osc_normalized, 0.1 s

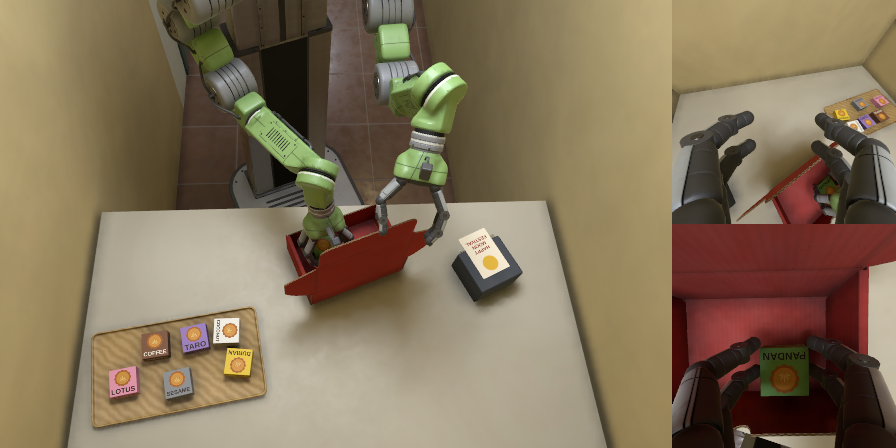R 475 -100 63, 31 0 -95, 0 -100 0, 50, tips 18 -33 146, 18 33 147, -18 34 147, -18 -34 147. L 612 -12 389, 63 -44 -64, -57 -82 0, 68, tips 18 42 147, 18 -42 147, -18 -42 147, -18 42 147. Base. Camera 934 -337 1288, -38 21 -90, 39 92 5

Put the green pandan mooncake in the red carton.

[0.000, 0.001, -0.044, 0.000, 0.000, 0.000, 0.06, 0.000, -0.019, 0.000, 0.000, 0.019, -0.006, 0.000, 0.025, 0.000, 0.000, -0.019, 0.000, 0.000, 0.000, 0.000, 0.000, 0.000, 0.000, -0.08, 0.000, 0.000, 0.000, 0.000, 0.000, 0.000, 0.000, 0.000, 0.000, 0.000, 0.000, 0.000, 0.000, 0.000, 0.000]
